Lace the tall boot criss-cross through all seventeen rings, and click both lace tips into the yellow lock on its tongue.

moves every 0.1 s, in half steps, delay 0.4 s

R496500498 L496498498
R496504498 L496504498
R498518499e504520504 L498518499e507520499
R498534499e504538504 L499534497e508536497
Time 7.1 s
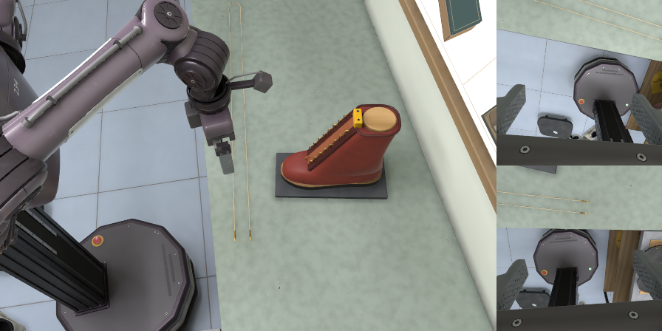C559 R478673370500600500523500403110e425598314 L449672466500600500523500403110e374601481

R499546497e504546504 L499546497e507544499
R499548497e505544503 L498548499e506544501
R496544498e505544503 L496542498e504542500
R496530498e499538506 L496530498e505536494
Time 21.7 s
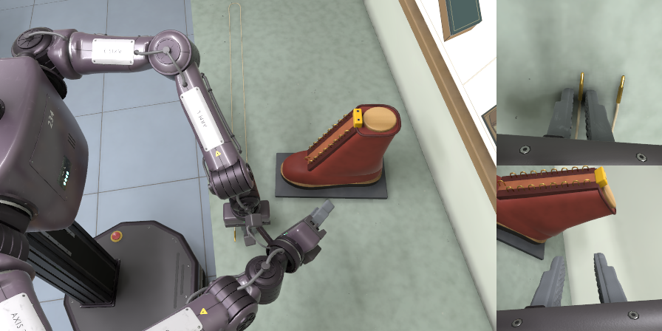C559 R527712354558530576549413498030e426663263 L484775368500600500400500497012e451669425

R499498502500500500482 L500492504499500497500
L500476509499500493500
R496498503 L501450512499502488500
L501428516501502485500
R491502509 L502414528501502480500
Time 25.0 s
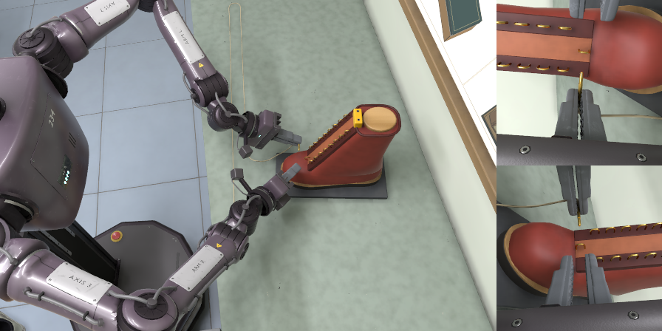C559 R515748399559530575549413497012e447683291 L519748419587549495451587503003e429673486

hold
hold
R498500499500500500497 L505502498498502499500
R499500502 L515508496
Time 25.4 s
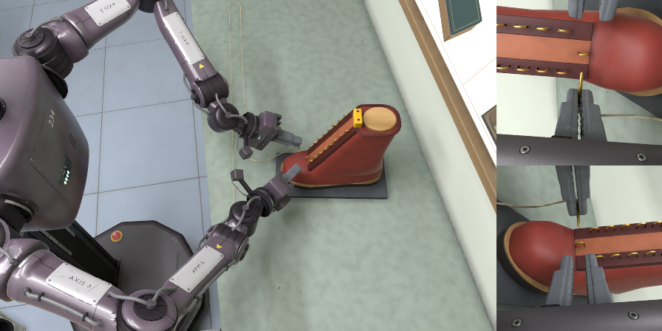C559 R515748399559530575549413497012e447683291 L519749419587549494451587503003e429673486

R503500504 L518512496
R504500506 L519510494
R503500508 L513506493
R504500509 L504502496
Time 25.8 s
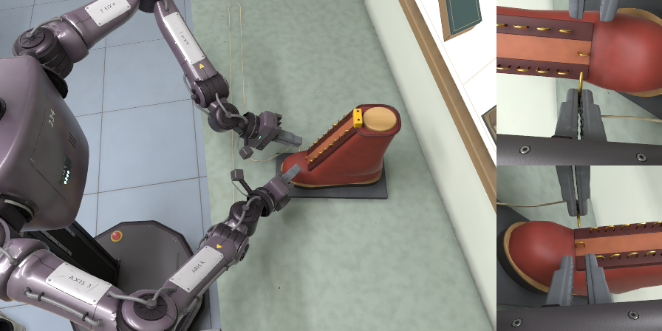C559 R515748399559530575549413497012e447683291 L520749419587549494452587503003e429673486

R505500512 L500500496
R506502514 L498498490
R509504513498502499500 L497498487
R511504514 L498498486
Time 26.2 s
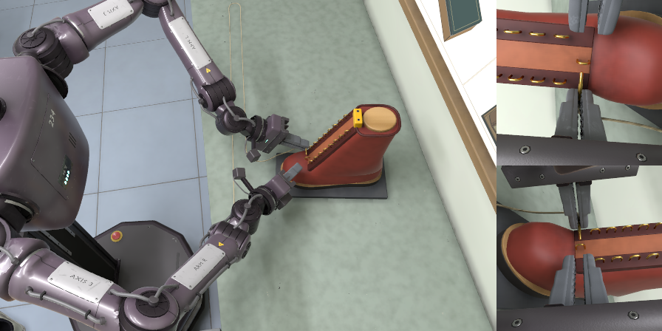C559 R517749400559530575549413497008e447684292 L524752418587549493452587503003e432675483

R510504512 L496498485
R506504510 L496498485
R505502507 L496498485e511500488
R506500505 L496498485e512498486
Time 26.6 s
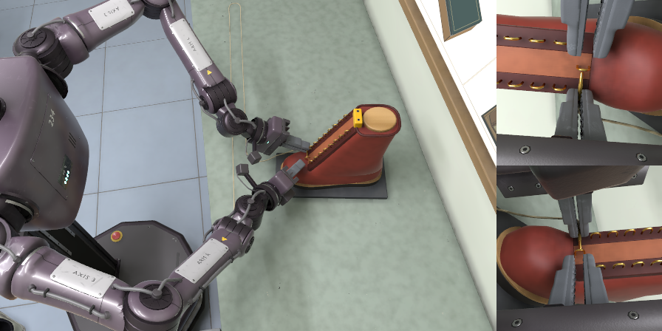C559 R519750403559531575549413497008e448685296 L524752416587548493452587503003e432675482

R504500504
R501500503
hold
hold
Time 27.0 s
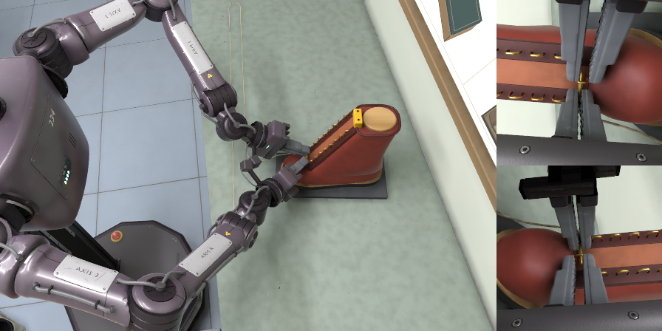C559 R521751406560531574549413497008e449687299 L524752413587549493452587503003e434676480

R498498499500500500492
hold
hold
hold
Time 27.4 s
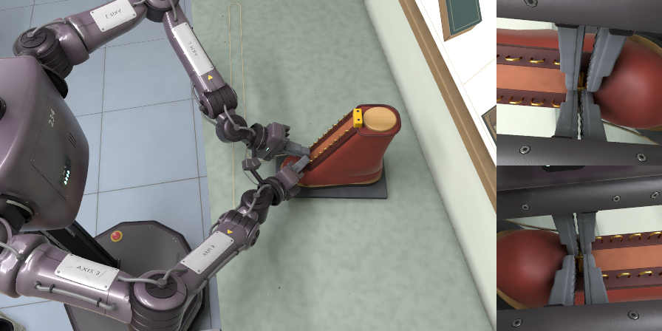C559 R522751407559531574549413497008e449687300 L524752412587549493452587503003e435675480

hold
hold
hold
hold
hold
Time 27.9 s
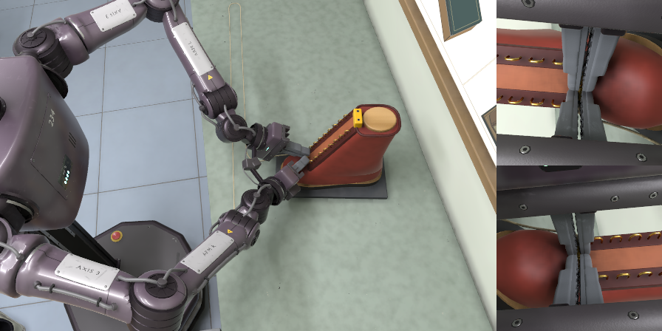C559 R522751407560531574549413497002e449687300 L524752412587549493451587503003e435675480

L498498499498500499510
L498498499500500500506
L498496499500500500500
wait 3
R497498496
R498498490
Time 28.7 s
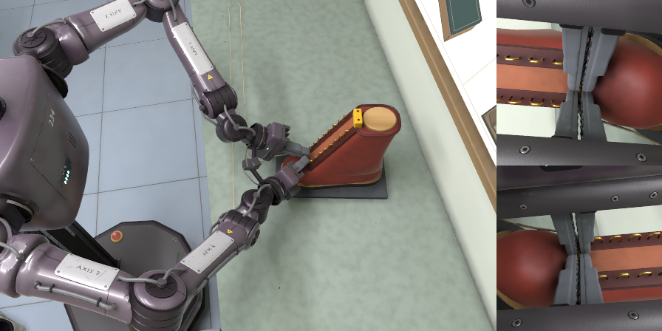C559 R522751407559531574549413497002e449687300 L524752412587549493451587503008e435675480

R496498485500502500500
R496496482493514501500
R493494483486526502500e505482503
R489492486482530500500e508480511
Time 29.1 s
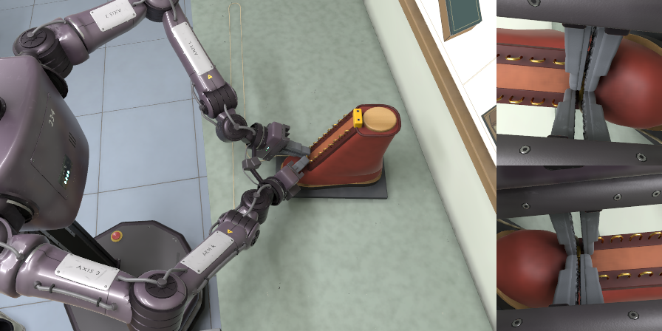C559 R522751407559531574549413497002e449687300 L524752412587549493451587502007e434675480

R490494488482530500500
R492494489486526502500
R490494488490518502500
R491492487496510500500
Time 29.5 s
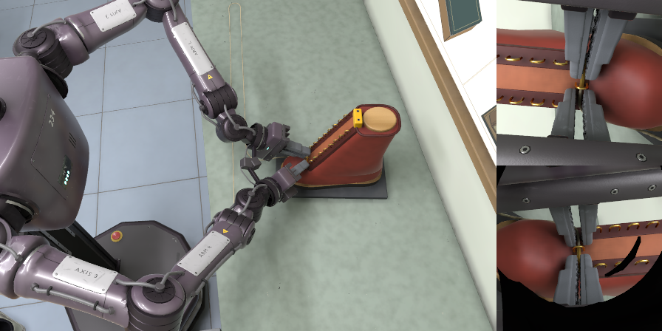C559 R521751404565534568549413497002e449685298 L524752412587549493451587502007e434676480

R493494483
R494494481 L494496499
R493492483499498497500 L489494499500502500509
R492492485494496486500 L485492499496508500500
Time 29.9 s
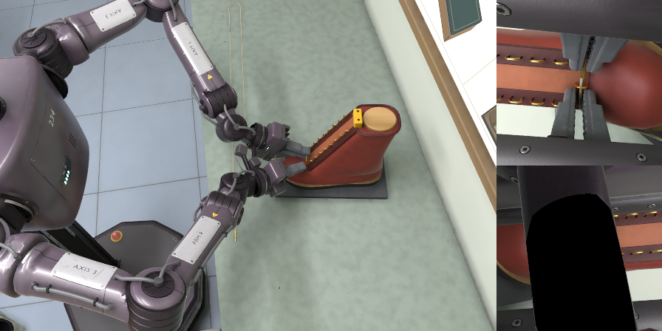C559 R519750401577542548549413497002e450683300 L524752412587549493451587502007e434676480

R493496487489494472500 L482488500491514500500
R494498490488494467500 L479488498488520501500e472496529
R494496490488494467500e502516514 L478488495488522501500e470508534
R494496490488494467500e499528511 L481488484489520499500e477510520
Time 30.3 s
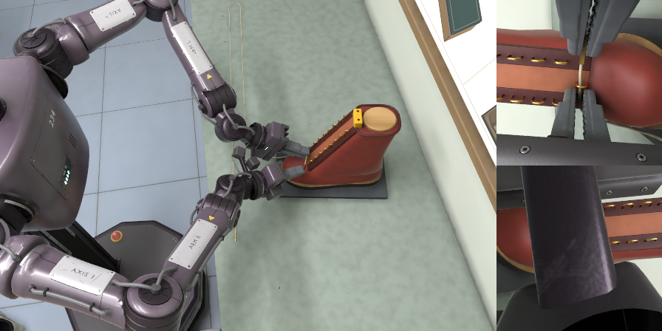C559 R518749397578542547548412498002e449682296 L523751412587549492451587503007e434675480

R493496487489494468500e497532510 L487488473489520499500
R493496487490494470500e497534510 L491492460491518500500
R495498488491496473500e496534509 L496494455493516501500
R497498492495498484500e497522505 L498494454493512501500
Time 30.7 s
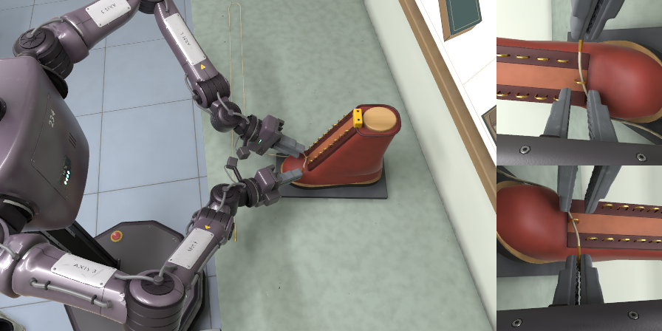C559 R517748395584528547527404508002e450682298 L519749412585548477451587502016e428675487

L499496462496506500500
L498498477
hold
L496498498
